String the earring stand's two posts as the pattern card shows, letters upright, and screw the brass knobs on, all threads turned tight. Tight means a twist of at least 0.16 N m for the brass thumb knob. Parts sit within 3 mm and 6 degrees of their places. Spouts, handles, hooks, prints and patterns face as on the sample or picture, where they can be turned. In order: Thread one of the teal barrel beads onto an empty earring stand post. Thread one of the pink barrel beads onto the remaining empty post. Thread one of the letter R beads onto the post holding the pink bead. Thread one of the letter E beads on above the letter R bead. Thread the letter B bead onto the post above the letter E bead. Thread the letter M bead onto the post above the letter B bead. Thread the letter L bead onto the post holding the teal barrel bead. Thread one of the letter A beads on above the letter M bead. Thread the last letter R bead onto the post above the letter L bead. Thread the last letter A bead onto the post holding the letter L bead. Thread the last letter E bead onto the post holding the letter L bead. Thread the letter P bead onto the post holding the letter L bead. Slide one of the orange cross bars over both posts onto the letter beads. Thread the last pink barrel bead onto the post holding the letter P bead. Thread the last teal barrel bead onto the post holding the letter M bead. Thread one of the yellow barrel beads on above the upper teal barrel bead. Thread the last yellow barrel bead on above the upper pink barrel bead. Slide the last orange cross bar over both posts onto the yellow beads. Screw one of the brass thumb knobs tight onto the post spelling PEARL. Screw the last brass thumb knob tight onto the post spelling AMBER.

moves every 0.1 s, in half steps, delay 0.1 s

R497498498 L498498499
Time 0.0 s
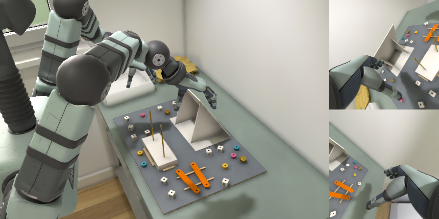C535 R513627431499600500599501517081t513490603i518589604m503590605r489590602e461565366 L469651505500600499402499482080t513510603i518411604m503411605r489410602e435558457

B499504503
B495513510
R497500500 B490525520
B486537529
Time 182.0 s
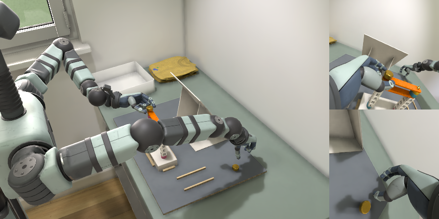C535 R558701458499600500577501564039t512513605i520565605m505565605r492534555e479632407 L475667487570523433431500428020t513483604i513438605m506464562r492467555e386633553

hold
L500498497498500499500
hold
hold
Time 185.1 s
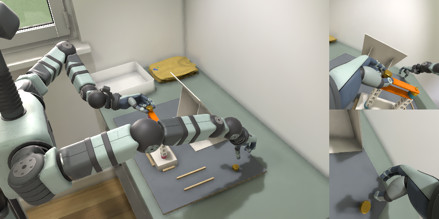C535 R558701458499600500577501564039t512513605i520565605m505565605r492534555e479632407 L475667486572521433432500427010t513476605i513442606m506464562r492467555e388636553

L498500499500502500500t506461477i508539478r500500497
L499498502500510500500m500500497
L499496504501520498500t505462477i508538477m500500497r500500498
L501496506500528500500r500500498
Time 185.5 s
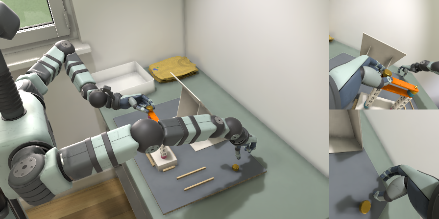C535 R558701458499600500577501564039t512513605i520565605m505565605r492534555e479632407 L475667485568521430428500431006t513472604i512444605m506464558r492467553e387635553

L501498506500534500500t505463478m500500497r500500498
L501498506500538500500
L501496506500538500500i508538478m500500498r500500498
L504496505500538500500
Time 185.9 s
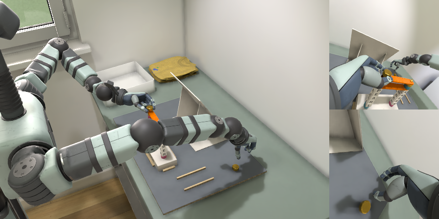C535 R558701458499600500577501564039t512513605i520565605m505565605r492534555e479632407 L475667486548521415413501451006t513473604i512444605m506464555r492467550e381632554

L504496505500538500500t505462477m500499498r500499498e506500499
L502496504500538500500
L502496504500536500500
L503496502500532500500
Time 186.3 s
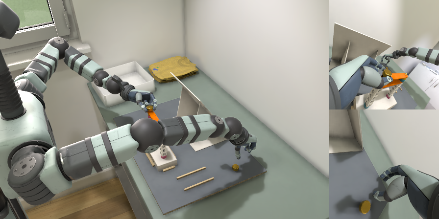C535 R558701458499600500577501564039t512513605i520565605m505565605r492534555e479632407 L476667486523521405403500477006t512473604i513444605m506463553r492466548e381631554

L503496502498526499500r500499499
hold
L499496502501504498500
hold
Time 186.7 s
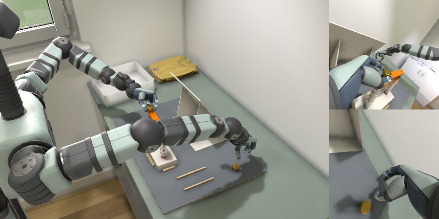C535 R558701458499600500577501564039t512513605i520565605m505565605r492534555e479632407 L476667486509521403400500491007t512473604i513444605m506463553r492465547e386631553

L499496502500502500500
hold
hold
hold
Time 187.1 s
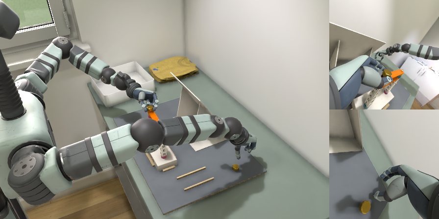C535 R558701458499600500577501564039t512513605i520565605m505565605r492534555e479632407 L476667486508521403400500492007t512473604i513444605m506463553r492465547e386631553

Lt504470485i506530486r500499500
L499494502t501489497i502511497r500499500
Lt500501500i500499500r500501500
Lr500501500
Li500499500
L497498500500498500500t500499499
L496500499500490500500t501501499i501498500
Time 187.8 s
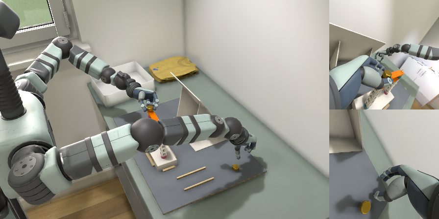C535 R558701458499600500577501564039t512513605i520565605m505565605r492534555e479632407 L476667486508521403400500492011t512476605i512442605m506463553r492465547e386631553

L497502498500482500500t501507499i500493500m500501503r500501502
L495500496500474500500t501510500i500491500m500500505r500501505
L492500497500468500500t501507500i500495500m500500505r500500505
L492498497501466498500t500503500i500499500m500500505r500501505
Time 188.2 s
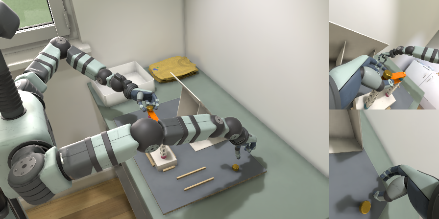C535 R558701458499600500577501564039t512513605i520565605m505565605r492534555e479632407 L476667486520521404402500479019t512482604i512436605m506463556r492466549e383631553

L494498495501464498500t500499500i500502500m500500504
L494498495500464500500i500503500m499500503r500500503
L494500495500464500500i500503500
L495500496500464500500m500500501
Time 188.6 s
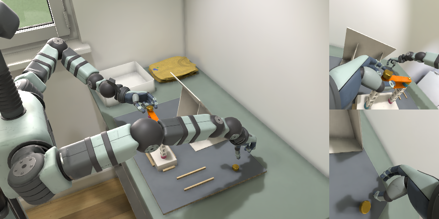C535 R558701458499600500577501564039t512513605i520565605m505565605r492534555e479632407 L475667486545521413411501454022t513484604i512436605m505463561r492467555e380632554

L495500494500466500500
L495498494500472500500m500500501
L495498496500478500500
L498500499500486500500
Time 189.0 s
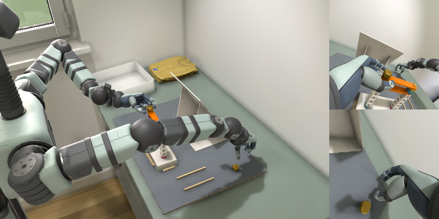C535 R558701458499600500577501564039t512513605i520565605m505565605r492534555e479632407 L475667486565521427425500434020t513484604i513437605m505463562r492466556e384634554

hold
hold
hold
L498498499
hold
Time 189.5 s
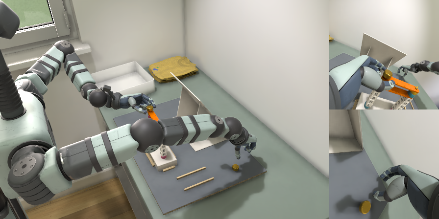C535 R558701458499600500577501564039t512513605i520565605m505565605r492534555e479632407 L475667486569521431429500430020t513484604i513437605m505463562r492466556e386635553

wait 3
Lt500498500i500503500
L498500499t500496500i500505500
hold
Lt500496500i500505500
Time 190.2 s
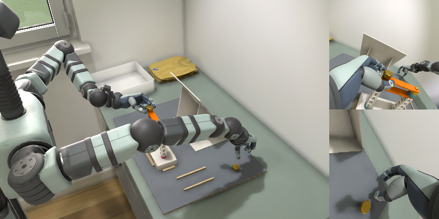C535 R558701458499600500577501564039t512513605i520565605m505565605r492534555e479632407 L475667486569521431429500430017t513481604i513441605m505463562r492466556e386635553

L498498499t500497500i500505500
Lt500497500i500503500
Lt500497500i500499500
Lt500496500
Lt500493499i501510498r500500499
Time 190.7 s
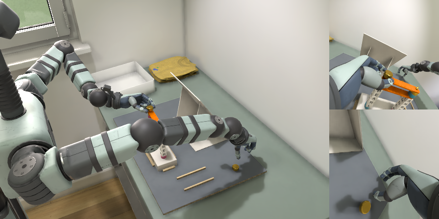C535 R558701458499600500577501564039t512513605i520565605m505565605r492534555e479632407 L475667486569521431429500430012t513477604i513442606m505463562r492466556e386635553

Lt502478492i504526490m500500498r500500498
Lt504465482i507537480m500500497r500500497
Lt505462479i507538477
L498498499500504500500i507538477m500500497r500500498
L500498500500510500500r500500498
L502498501500518500500t506463479m500500497r500500498
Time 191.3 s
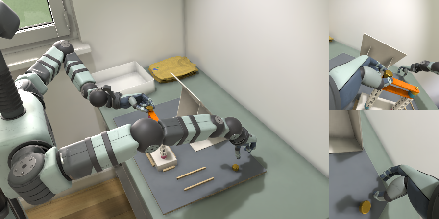C535 R558701458499600500577501564039t512513605i520565605m505565605r492534555e479632407 L475667486568521430428500430008t512475604i513445605m505463559r492466552e385635553

L503498502500524500500r500500498
L503498502500526500500
L502498501500528500500t506462478m500500498r500500498
L502498501500526500500
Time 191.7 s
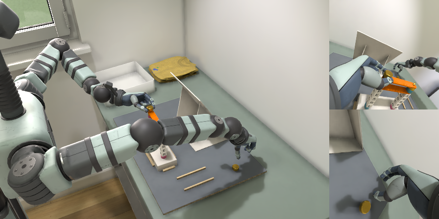C535 R557701458499600500577501564039t512513605i520565605m505565605r492534555e479632407 L476667487556521420418500442008t513475604i513445605m505463556r492466550e381632554

L500498503500520500500
L500498503501514498500m500500498r500499498
hold
hold
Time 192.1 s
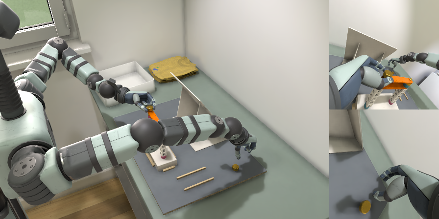C535 R558701458499600500577501564039t512513605i520565605m505565605r492534555e479632407 L476667486543521412410500456008t513475604i513446605m505463554r492465548e380631554

hold
L498496503500508500500
L498496503500516500500
L499496504500520500500
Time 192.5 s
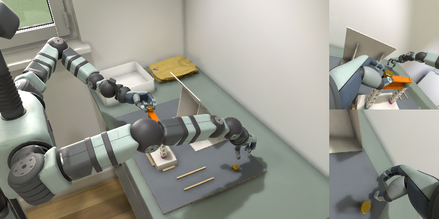C535 R558701458499600500577501564039t512513605i520565605m505565605r492534555e479632407 L476667486541521411409500458008t513475604i513446605m505463553r492465547e380631554

L500496503500518500500
L499496502500512500500
L498496503
hold
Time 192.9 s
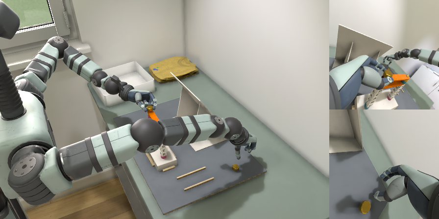C535 R558701458499600500577501564039t512513605i520565605m505565605r492534555e479632407 L476667486530521407405500469008t514475604i513445605m505463553r492465547e381630554

hold
hold
L499496502500508497500
L500496503500516497500
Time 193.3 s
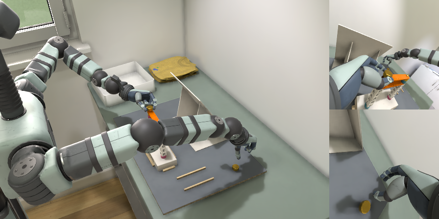C535 R558701458499600500577501564039t512513605i520565605m505565605r492534555e479632407 L476667487530521407405500470008t514475604i513445605m505463553r492465547e381630554

L502496504500518500500
L500496503500518500500
Le508506499
hold
